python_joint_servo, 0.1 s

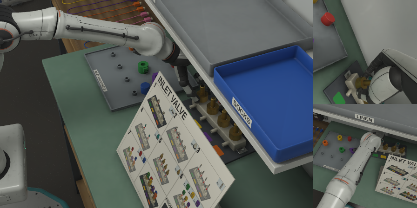R joints -3 22 90 -9 27 -40, 787 25 64, 23 -35 -91, 87 50 2, 15, tips 21 40 176, 22 91 178, 9 62 100, -14 57 89, -30 56 81. Torso joints 320. Base. Camera 407 -1131 1130, 14 72 -68, 98 -22 -3
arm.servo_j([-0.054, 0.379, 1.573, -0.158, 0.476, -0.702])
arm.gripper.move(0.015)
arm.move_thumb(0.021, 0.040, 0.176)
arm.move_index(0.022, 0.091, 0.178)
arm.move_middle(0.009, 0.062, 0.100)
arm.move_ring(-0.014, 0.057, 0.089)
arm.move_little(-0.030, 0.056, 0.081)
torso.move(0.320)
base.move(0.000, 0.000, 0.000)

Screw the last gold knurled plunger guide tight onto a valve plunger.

arm.servo_j([-0.096, 0.390, 1.560, -0.481, 0.516, -0.304])
arm.gripper.move(0.000)
arm.move_thumb(0.023, 0.058, 0.171)
arm.move_index(0.024, 0.071, 0.172)
arm.move_middle(0.009, 0.062, 0.097)
arm.move_ring(-0.014, 0.057, 0.085)
arm.move_little(-0.029, 0.057, 0.078)
